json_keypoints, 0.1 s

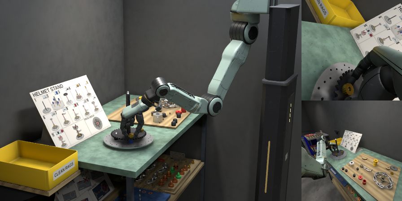R 418 544 64, 14 -11 -98, 83 55 5, 14, tips 13 33 148, 23 78 149, 8 53 78, -14 50 69. Camera -607 2163 763, 48 -84 -27, -87 -49 0
{"arm": {"points": [401.7, 557.9, 181.9, 404.2, 535.0, 63.0, 432.3, 553.7, 64.8], "thumb": [13.2, 32.6, 147.5], "index": [22.9, 77.9, 149.2], "middle": [7.9, 53.0, 77.6], "ring": [-13.5, 49.5, 69.4]}}

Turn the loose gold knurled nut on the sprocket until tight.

{"arm": {"points": [400.6, 557.7, 181.8, 404.5, 535.2, 62.9, 430.9, 554.3, 64.6], "thumb": [13.2, 33.3, 147.5], "index": [22.9, 76.9, 148.2], "middle": [7.9, 53.4, 77.4], "ring": [-13.6, 49.3, 69.3]}}
